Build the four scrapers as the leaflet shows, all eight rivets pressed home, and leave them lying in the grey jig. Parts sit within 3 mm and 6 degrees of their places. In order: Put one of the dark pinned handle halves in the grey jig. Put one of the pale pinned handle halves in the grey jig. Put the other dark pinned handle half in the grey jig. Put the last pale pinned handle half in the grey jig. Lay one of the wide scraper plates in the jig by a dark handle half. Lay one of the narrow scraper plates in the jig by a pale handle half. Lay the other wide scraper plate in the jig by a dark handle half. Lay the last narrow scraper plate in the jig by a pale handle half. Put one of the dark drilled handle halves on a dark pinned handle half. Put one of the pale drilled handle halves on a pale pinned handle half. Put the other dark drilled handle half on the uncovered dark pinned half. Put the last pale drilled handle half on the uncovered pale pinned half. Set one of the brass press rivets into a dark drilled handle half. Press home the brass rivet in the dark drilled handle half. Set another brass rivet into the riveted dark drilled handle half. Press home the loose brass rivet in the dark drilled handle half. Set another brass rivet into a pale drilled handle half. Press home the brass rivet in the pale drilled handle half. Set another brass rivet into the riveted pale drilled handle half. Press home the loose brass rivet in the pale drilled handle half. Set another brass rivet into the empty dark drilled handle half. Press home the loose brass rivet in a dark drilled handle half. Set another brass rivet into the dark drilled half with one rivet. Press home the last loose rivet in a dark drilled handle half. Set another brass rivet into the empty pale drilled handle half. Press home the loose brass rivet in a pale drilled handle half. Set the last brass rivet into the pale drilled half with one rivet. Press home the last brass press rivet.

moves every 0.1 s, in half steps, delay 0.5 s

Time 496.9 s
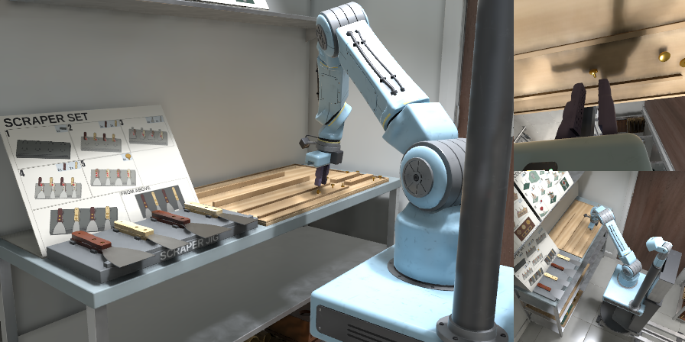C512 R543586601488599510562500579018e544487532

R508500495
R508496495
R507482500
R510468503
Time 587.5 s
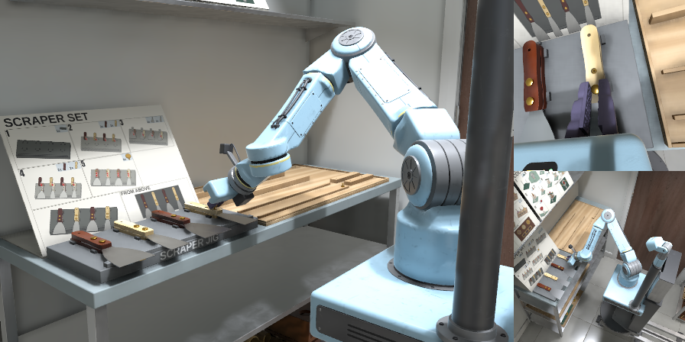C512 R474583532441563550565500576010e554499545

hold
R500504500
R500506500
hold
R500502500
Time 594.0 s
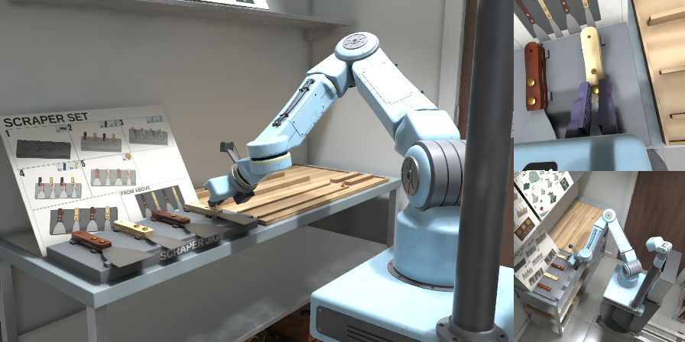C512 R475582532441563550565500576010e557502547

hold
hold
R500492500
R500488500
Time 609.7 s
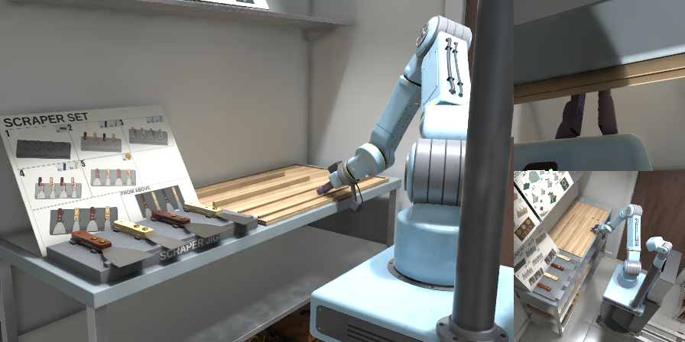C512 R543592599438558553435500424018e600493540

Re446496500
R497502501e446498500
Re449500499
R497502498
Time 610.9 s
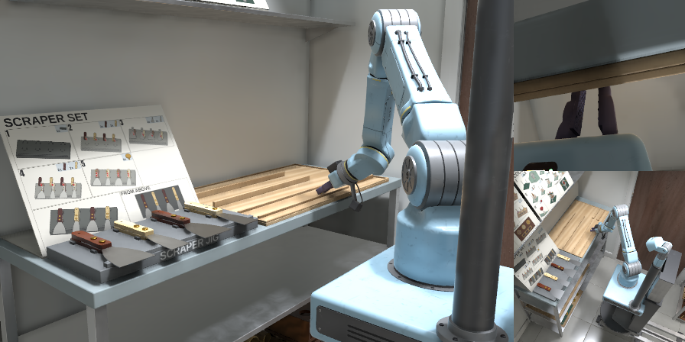C512 R542590599438559552436500423018e574487539

R508518502531452453500
R510524503528450454500
R507522504526448453500
R507514504525448454500
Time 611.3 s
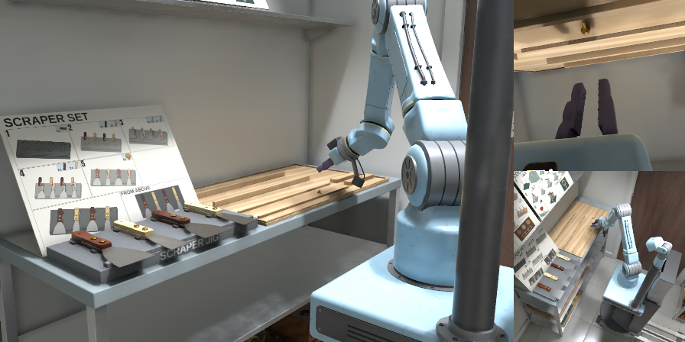C512 R543575598439561551442509419018e572476529

R505506503523448458500
R505504503522444460500
R504504505522442460500
R504504505519442460500
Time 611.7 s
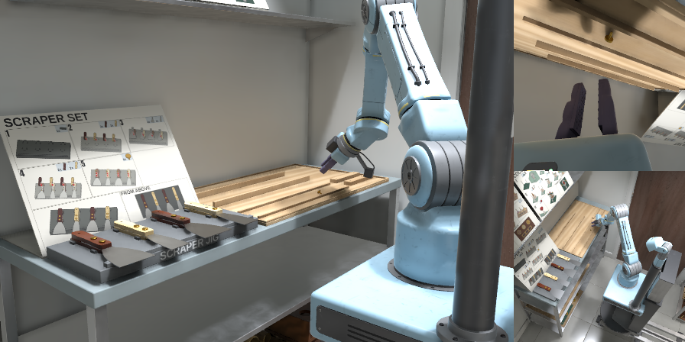C512 R544577599445571545482542411018e566476529

R503502502518440462500
R503500502517440464500
R503500502515438464500
R502502501514436466500e467510501
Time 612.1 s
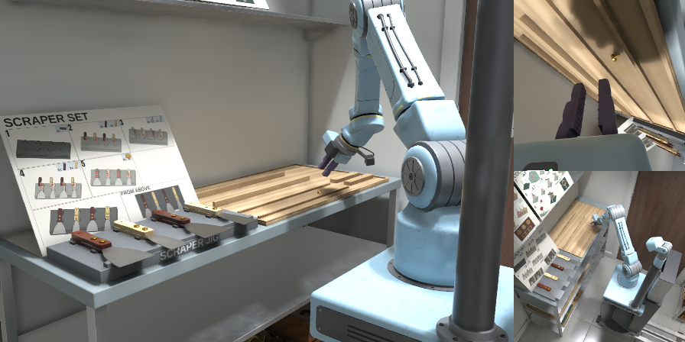C512 R546579600453580538534556424018e560477529

R500504500511434467500
R500502500509436470500
R502502501508434472500
R503504499506432471500
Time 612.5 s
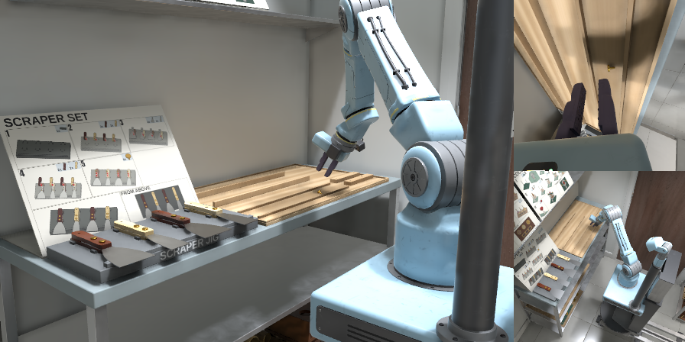C512 R547580601463587531577548458018e555478528

R499504497505432473500
R501504498503432476500
R502506497500434477500
R501524498500448481500
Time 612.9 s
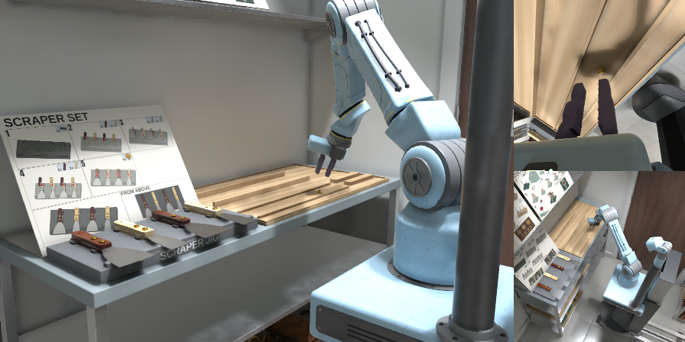C512 R547580601472593523596528506018e548481528

R501542498500466488500
R502534501499484495500
R500514500
R498500499500500500500
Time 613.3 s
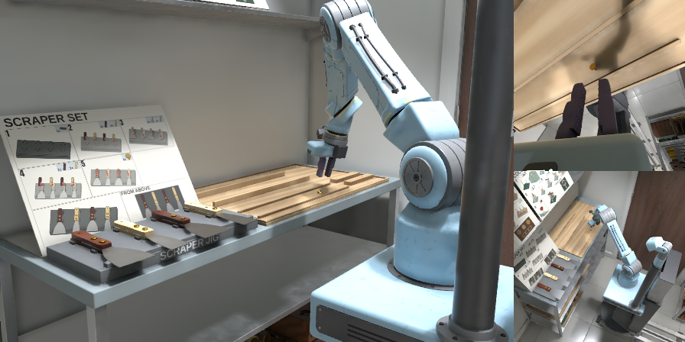C512 R547581601482597515583507555018e545483529

hold
R500500500
R496502502498500496500
R492506505494498491500
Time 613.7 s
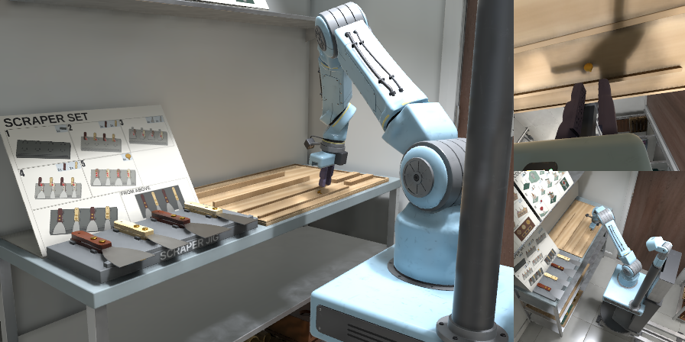C512 R547587600488599510564500576018e543487532

R490508505490496489500
R489508507489496487500
R489506507489498487500
R489508507489498487500
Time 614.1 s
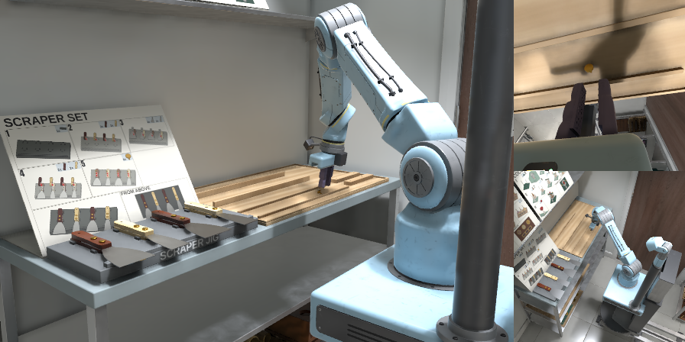C512 R547588600488599510564500577018e543487532

R491508506491496488500
R490506505491496488500
R493510503
R497518501
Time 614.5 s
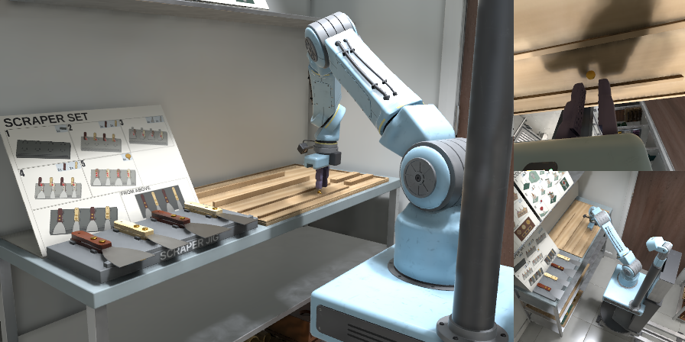C512 R545589602497600502562500578018e538492534

R499514497500500500500
R497506498
hold
hold
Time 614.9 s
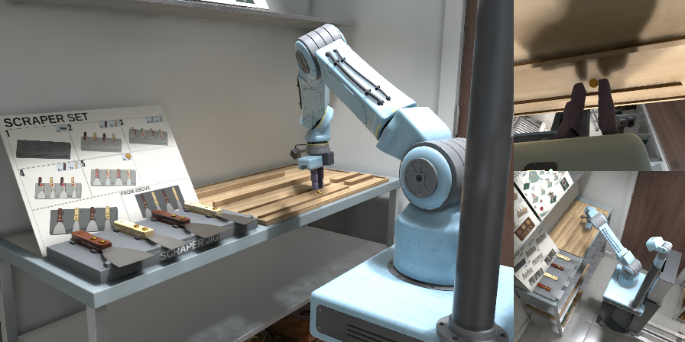C512 R543591603506600495560500580018e534498536

R500500500500500500482
hold
hold
hold
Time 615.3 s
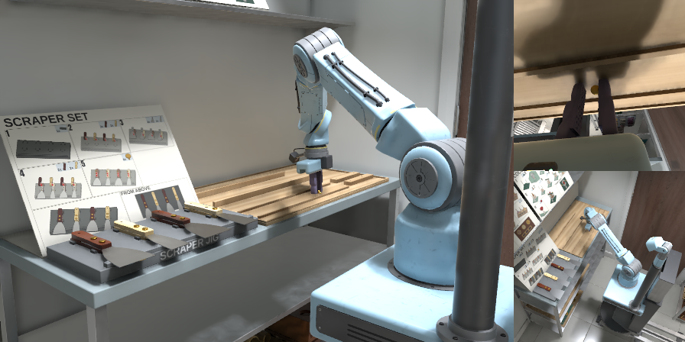C512 R542593603506600495561500580018e533500536

hold
hold
R500490500
R500468500
R494448491502500501500
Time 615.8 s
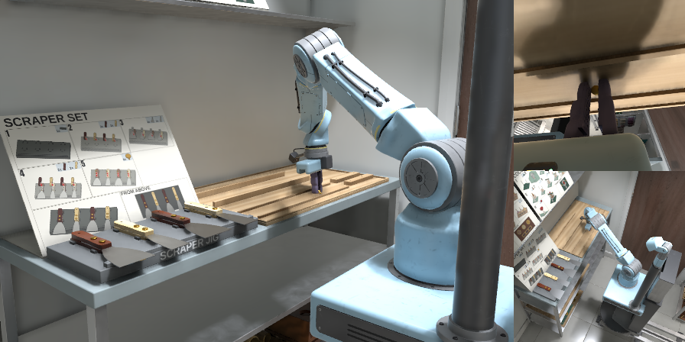C512 R542593603506600495561500580011e533500536

R474444473506500509500
R452456452513500517500
R432476435519502523500
R422492425522502525500
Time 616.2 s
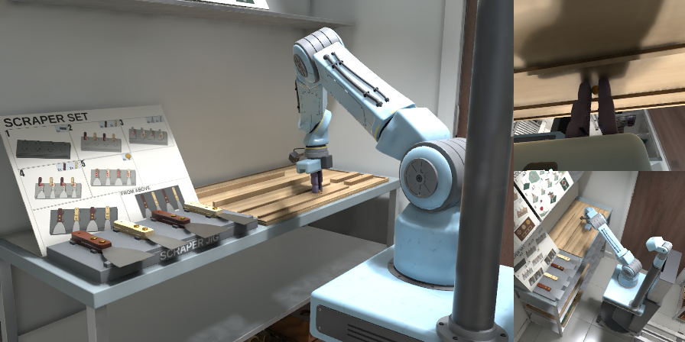C512 R542592603506600495561500580010e533499536

R421500422521502527500
R423500423520502529500
R425498427521500527500
R433498434519500523500
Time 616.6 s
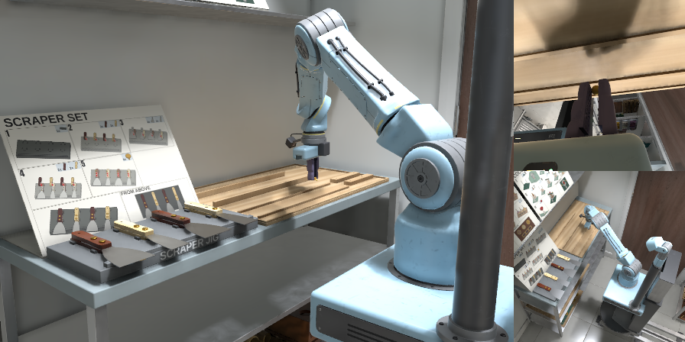C512 R537582597500600501561500580010e533488528

R455498454513502517500
R474500473507500511500
R480500483505500508500
R482500484504500505500
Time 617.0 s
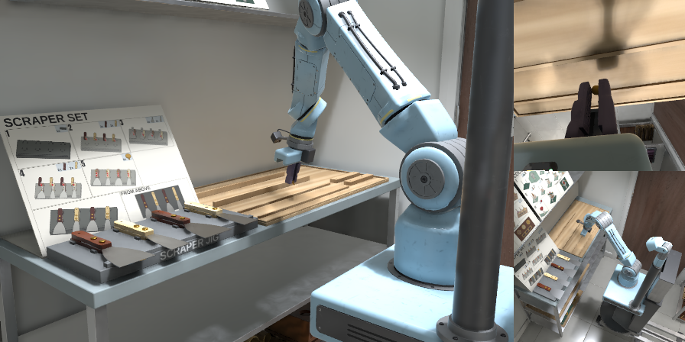C512 R520581580480596517562499578010e534475514

R482500484505500508500
R482498484505500508500
R486500480e519498504
R482502475502498504500e476498481
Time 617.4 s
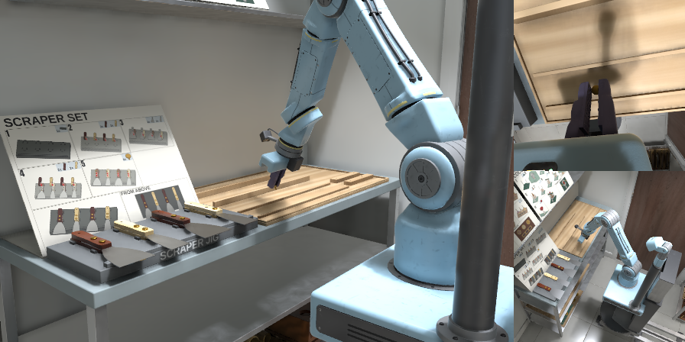C512 R509581569468591527563499578010e542469510

R477500477506500509500e446498462
R471498475510500511500e432498450
R466498470512502512500e433500448
R464496467511502513500e442502453
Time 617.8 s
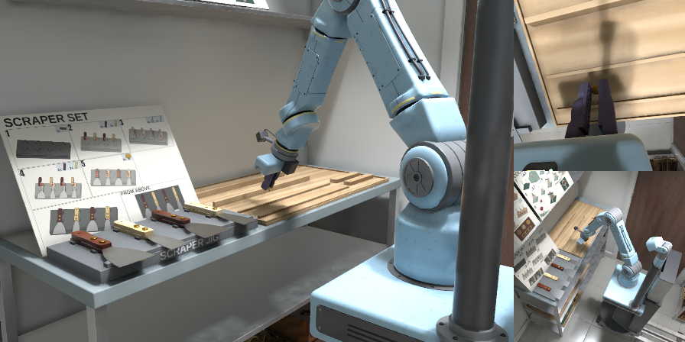C512 R505580566464588531563499578010e549468513

R465496465511500513500e451504457
R454498453514500515500e446508451
R442498441516502519500e439512442
R438494437517502522500
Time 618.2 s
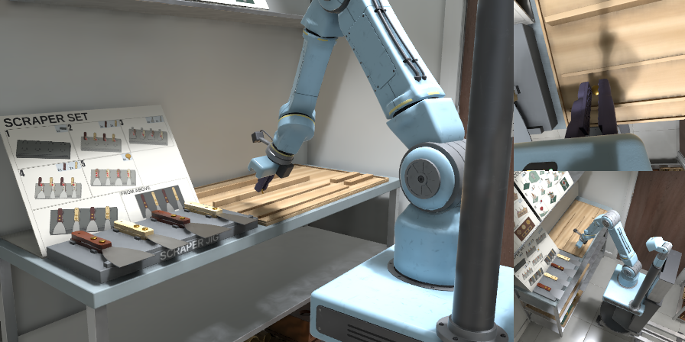C512 R500581560459585534563499578010e540468506

R438492439517502522500
R442494441515502521500
R449496448515500518500e452522445
R465496465511500513500
